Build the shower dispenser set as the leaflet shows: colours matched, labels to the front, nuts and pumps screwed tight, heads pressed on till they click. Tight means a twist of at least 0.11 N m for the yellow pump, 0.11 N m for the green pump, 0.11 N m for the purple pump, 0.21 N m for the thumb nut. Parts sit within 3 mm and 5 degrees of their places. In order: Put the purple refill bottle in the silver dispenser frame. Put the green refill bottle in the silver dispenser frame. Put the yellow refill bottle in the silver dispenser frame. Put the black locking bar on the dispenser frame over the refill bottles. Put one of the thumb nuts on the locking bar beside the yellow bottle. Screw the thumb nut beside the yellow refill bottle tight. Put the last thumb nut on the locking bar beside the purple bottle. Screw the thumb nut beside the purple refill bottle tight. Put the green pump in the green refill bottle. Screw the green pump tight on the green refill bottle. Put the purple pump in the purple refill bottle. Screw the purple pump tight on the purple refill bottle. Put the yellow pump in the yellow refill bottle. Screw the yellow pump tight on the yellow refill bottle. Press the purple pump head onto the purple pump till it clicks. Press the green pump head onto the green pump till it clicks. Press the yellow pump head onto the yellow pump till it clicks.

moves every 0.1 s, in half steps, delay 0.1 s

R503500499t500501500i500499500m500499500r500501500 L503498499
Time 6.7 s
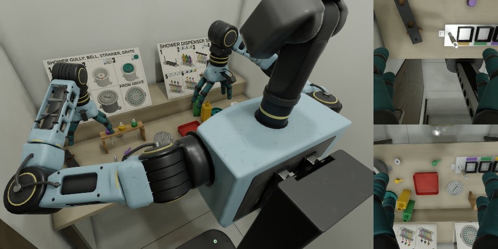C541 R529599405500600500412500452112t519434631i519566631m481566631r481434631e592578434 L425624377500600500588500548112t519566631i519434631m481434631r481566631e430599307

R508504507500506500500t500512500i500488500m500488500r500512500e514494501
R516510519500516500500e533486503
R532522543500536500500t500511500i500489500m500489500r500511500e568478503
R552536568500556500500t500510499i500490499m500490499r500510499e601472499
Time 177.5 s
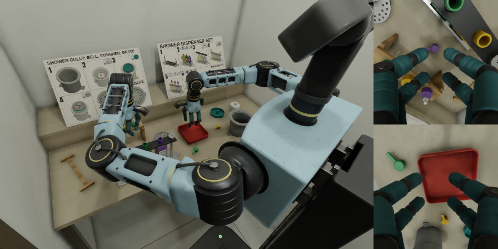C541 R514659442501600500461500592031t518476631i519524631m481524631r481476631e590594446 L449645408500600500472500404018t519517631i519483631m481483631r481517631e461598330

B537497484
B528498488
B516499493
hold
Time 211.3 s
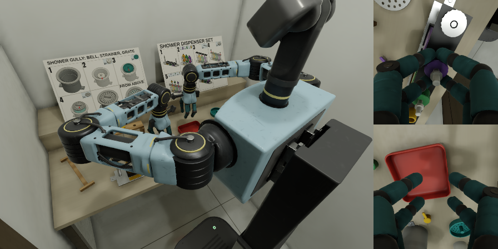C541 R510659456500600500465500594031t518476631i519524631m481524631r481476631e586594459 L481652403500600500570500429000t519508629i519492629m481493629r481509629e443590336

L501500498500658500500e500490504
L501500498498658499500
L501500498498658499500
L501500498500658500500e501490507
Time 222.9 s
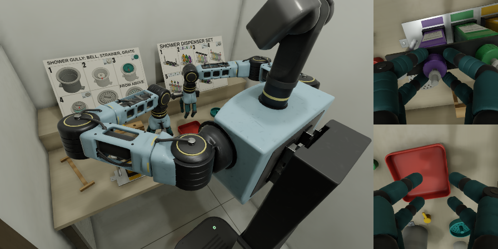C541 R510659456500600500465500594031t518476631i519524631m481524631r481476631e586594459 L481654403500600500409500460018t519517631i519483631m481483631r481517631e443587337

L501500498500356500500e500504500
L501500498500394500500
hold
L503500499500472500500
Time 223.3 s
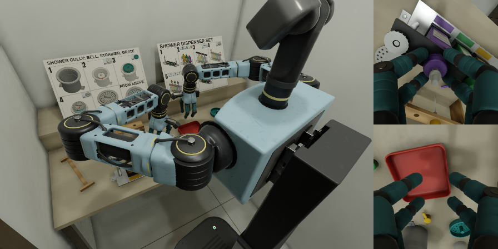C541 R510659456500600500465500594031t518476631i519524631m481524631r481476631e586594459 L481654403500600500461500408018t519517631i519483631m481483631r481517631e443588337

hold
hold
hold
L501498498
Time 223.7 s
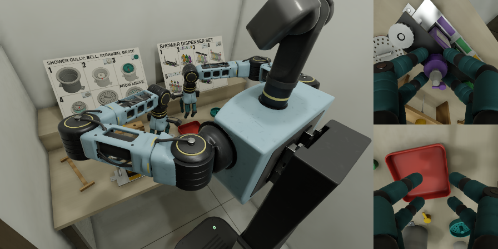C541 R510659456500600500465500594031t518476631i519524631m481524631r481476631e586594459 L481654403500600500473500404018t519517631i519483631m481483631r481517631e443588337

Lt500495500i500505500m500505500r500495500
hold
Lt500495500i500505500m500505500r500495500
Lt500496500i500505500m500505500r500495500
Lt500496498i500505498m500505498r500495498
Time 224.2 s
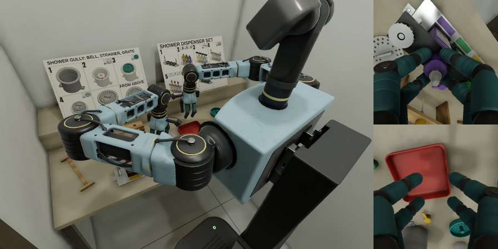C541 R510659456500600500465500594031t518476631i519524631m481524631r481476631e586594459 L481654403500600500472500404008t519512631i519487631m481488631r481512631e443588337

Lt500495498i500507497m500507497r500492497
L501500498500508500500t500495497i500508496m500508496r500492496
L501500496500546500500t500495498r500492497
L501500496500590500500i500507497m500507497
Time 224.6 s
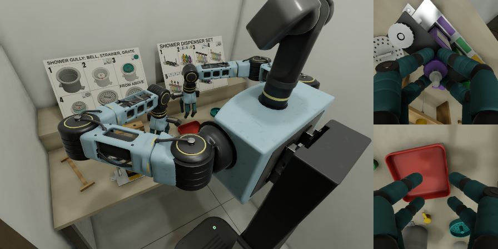C541 R510659456500600500465500594031t518476631i519524631m481524631r481476631e586594459 L481654403500600500470500404003t519509630i519490630m481491630r481509630e443588337

L503498497500628500500i500507497r500493497
L503498499500646500500t500495498i500509497m500508497r500491496
L503498499500652500500i500510496m500509496r500490495e500490504
L501498498500654500500t500494498m500510496
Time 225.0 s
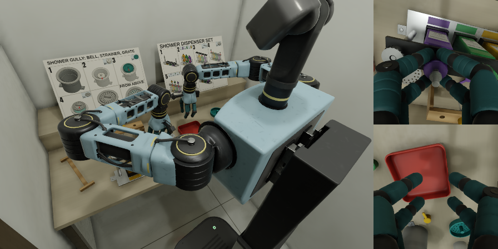C541 R510659456500600500465500594031t518476631i519524631m481524631r481476631e586594459 L481654403500600499419500441001t519508630i519491630m481491630r481509630e443588337

L501498498500654500500
L501498498500652500500
L501498498500630500500e500490504
L501498498500604500500
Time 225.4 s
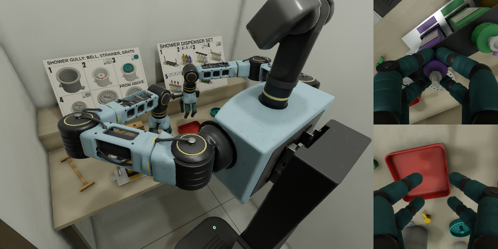C541 R510659456500600500465500594031t518476631i519524631m481524631r481476631e586594459 L481654403500600499400500508000t519507630i519491630m481492630r481508630e443587338

L501498498500582500500
L501498498500570500500
L501498498500566500500t499495498i500512495m500507497r500489496
L501498498500566500500
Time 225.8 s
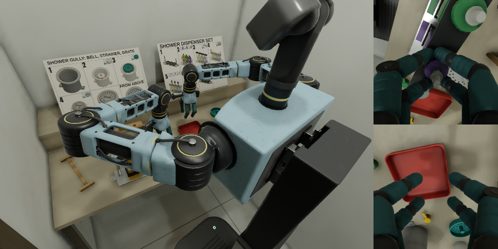C541 R510659456500600500465500594031t518476631i519524631m481524631r481476631e586594459 L481654403500600499417500556000t520505629i519490630m481496628r481507629e443585338

L501496498500566500500
L501496498502566501500t498498499i500511496m500504498r500491496
L501496498502564501500t498500500i500508497m500502499r500493497
L501496498502562501500t498502501i500506498m500499500r500495498
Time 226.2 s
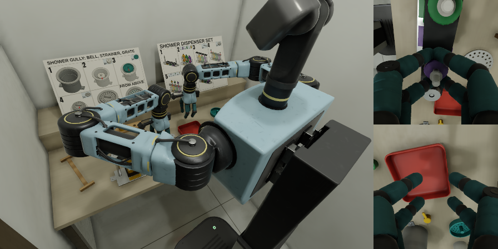C541 R510659456500600500465500594031t518476631i519524631m481524631r481476631e586594459 L481654403500600499445500583000t520503628i519491630m481497628r481507630e443586338

L501498498500552500500i500505498m500498501r500496499e501494503
L501498498500540500500t498503502i500504499m500496502r500497500
L501498498500532500500t498504502i500504499m500495502r500497499
L501498498500526500500i500504499r500497499
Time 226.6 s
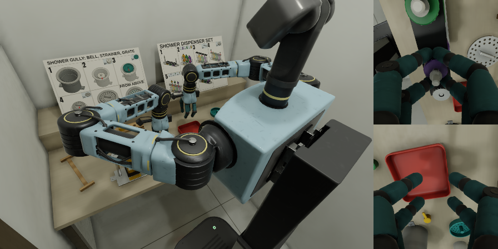C541 R510658456500600500465500594031t518476631i519524631m481524631r481476631e586594459 L481654403500600500469500595000t521503629i519489631m481497628r481510631e443585338

L501498498500524500500m500495502
L501498498500522500500t498504501i500503499
L501498498500522500500r500497499
L501498498500522500500
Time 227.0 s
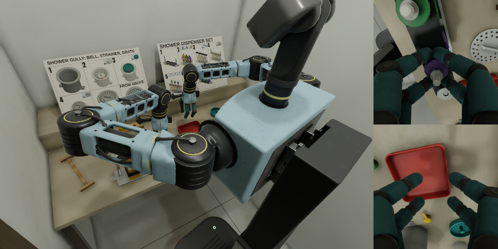C541 R510659456500600500465500594031t518476631i519524631m481524631r481476631e586594459 L481654403500600500479500598000t520504629i519489632m481497628r481511632e443585338

L501498498500524500500i500503499m500494502
L501498498500524500500t498505502
L503498499500524500500
L503498499500522500500
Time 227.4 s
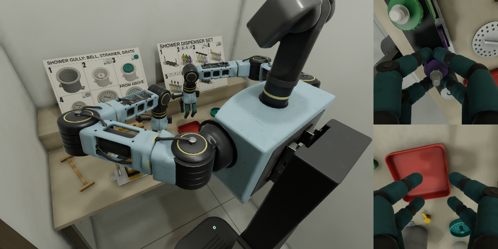C541 R510659456500600500465500594031t518476631i519524631m481524631r481476631e586594459 L481654403500600500492500600000t520504629i519489632m481498628r481511632e443585338

L503498499500522500500m500494503
L501498498500498500500
hold
hold
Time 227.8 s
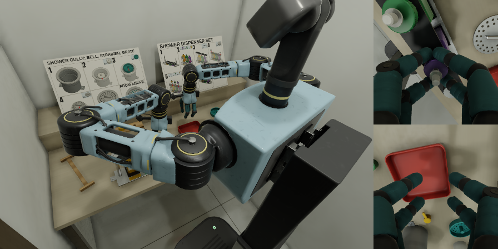C541 R510659456500600500465500594031t518476631i519524631m481524631r481476631e586594459 L481654403500600500500500600000t520504629i519489632m481498628r481511632e443585338

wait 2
Lt499504501
Lt499505501i500501499m500492502r500499499
Lt499509502i500497500m500489503r500503500
L501494498t499511502i500495500m500486503r500506500
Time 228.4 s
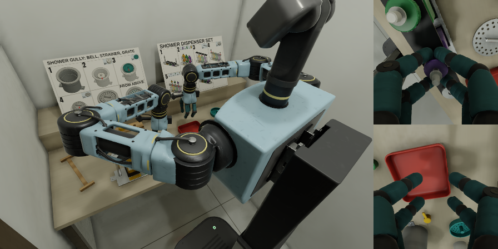C541 R510659456500600500465500594031t518476631i519524631m481524631r481476631e586594459 L481654403500600500495500600000t521505629i519489631m481498628r481511632e443585338

L501484498t499512502i500494500m500485504
L497468497502496501500t499506500i500496499m500485502r500504499
L488444502503482499500m500489501
L475426509502462501500t499500500i500499500m500497500
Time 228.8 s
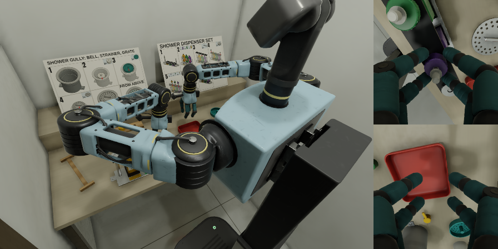C541 R510659456500600500465500594031t518476631i519524631m481524631r481476631e586594459 L481652403500600500495500600017t519517631i519483631m481485631r481516632e443584338

L455428521500432500500m500501500
L435442532500404500500i500501500e501476503
L417468540500380500500i500501500e504484512
L407490545500366500500e504494512
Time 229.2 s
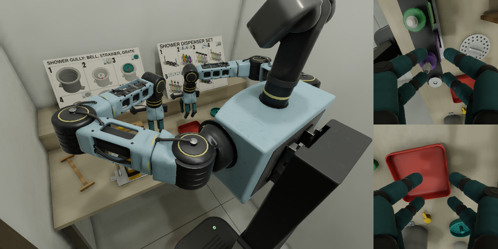C541 R510659456500600500465500594031t518476631i519524631m481524631r481476631e586594459 L475642406500600500466499594019t519517631i519482631m481482631r481517631e443580336

L402508545500356500500e506502522
L400516546500352500500
L397520547499350502500
L397522547499352502500
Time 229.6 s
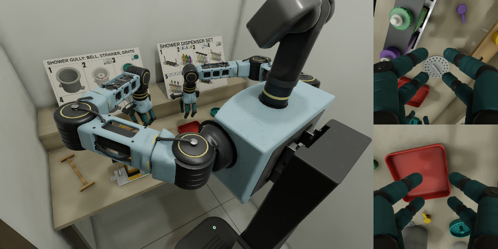C541 R510659456500600500465500594031t518476631i519524631m481524631r481476631e586594459 L460641414501600500412501547018t519517631i519483631m481483631r481517631e444580339

L397524547501352503500e517514543
L400524546501354503500e522510554
L408528541500364504500
L421530537501382503500
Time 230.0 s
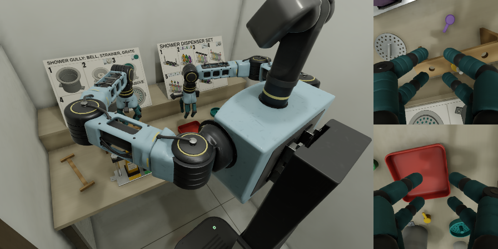C541 R510659456500600500465500594031t518476631i519524631m481524631r481476631e586594459 L445645421501600499405501470018t519517631i519483631m481483631r481517631e446582345

L442528526500412504500
L461524517501440503500
L480518507
hold
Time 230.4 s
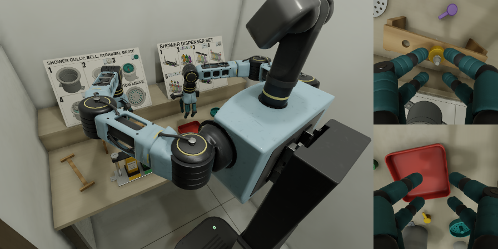C541 R510659456500600500465500594031t518476631i519524631m481524631r481476631e586594459 L434649427501600499434500425018t519517631i519483631m481483631r481517631e450584352

hold
L501500498501498503500
hold
hold
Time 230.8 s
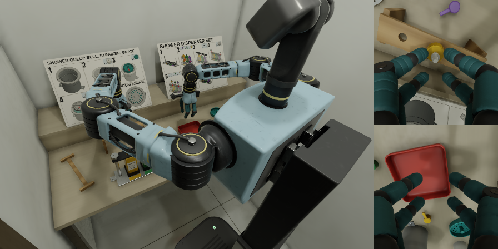C541 R510659456500600500465500594031t518476631i519524631m481524631r481476631e586594459 L433651427500600499439500421018t519517631i519483631m481483631r481517631e450585353

hold
L503508499500490500500
L503522499503480499500
L503542497503472499500
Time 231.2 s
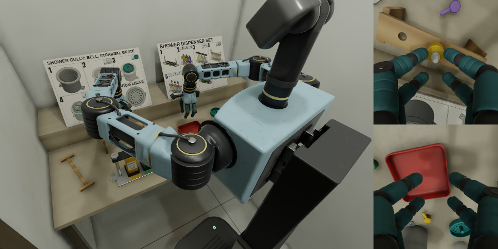C541 R510659456500600500465500594031t518476631i519524631m481524631r481476631e586594459 L433651428500600500441500419018t519517631i519483631m481483631r481517631e450585353

L503556497502472501500
L501554496500478500500
L501544496
L503528499
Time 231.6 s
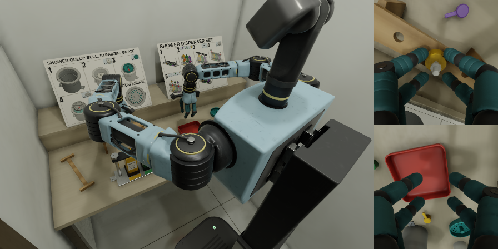C541 R510659456500600500465500594031t518476631i519524631m481524631r481476631e586594459 L433658427500600500452500412018t519517631i519483631m481483631r481517631e451589354

hold
L503504497
hold
hold
hold
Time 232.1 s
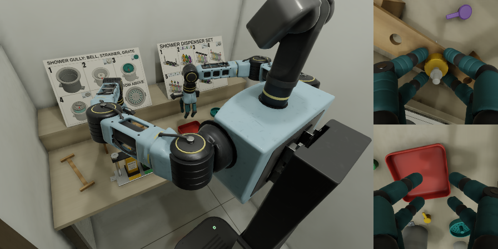C541 R510659456500600500465500594031t518476631i519524631m481524631r481476631e586594459 L433662428500600500454500411018t518517631i519483631m481483631r481517631e452591354

Lt500495500i500505500m500505500r500496500
hold
L501492498t500495500i500505500m500505500
L501476498t500496500i500505500m500505500r500496500
L503446499r500496500
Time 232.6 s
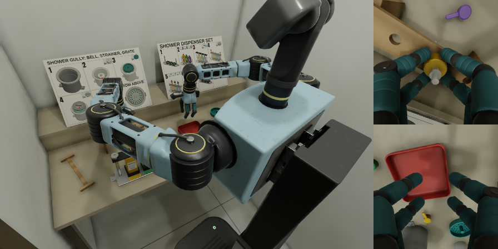C541 R510659456500600500465500594031t518476631i519524631m481524631r481476631e586594459 L433662427500600500454500411009t518512631i519487631m481487631r481514631e452591354

L503408499t500497499i500504499m500503499r500498500e493456495
L505376493502498501500t500495497i500508496m500507496r500494497e487440490
L508356486500494500500t500492496i500512494m500512494r500489495
L515358467500480500500i500512494
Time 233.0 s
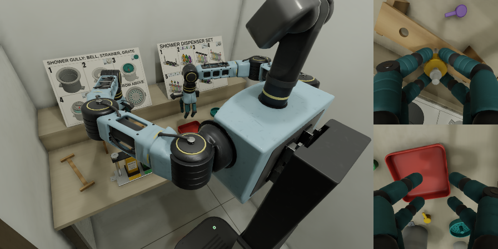C541 R510659456500600500465500594031t518476631i519524631m481524631r481476631e586594459 L433651428500600500454500411005t519510631i519489631m481489631r481512631e450585353

L528372440498462499500t500493498i500510496m500510496r500490496
L541396409498440499500
L555418378498420499500t500494497e464462380
L563438357498406499500e469474363
